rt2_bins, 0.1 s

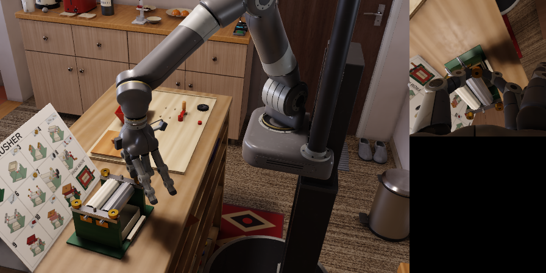R 427 366 146, 0 0 -100, -82 58 0, 22, tips 0 -26 176, 30 123 158, 0 19 178, -30 121 161. Base. Camera 36 1229 877, 19 -82 -53, -97 -25 4

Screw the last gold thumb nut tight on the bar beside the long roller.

0 128 128 128 128 128 128 248 128 133 125 128 125 131 128 120 124 128 125 131 128 128 128
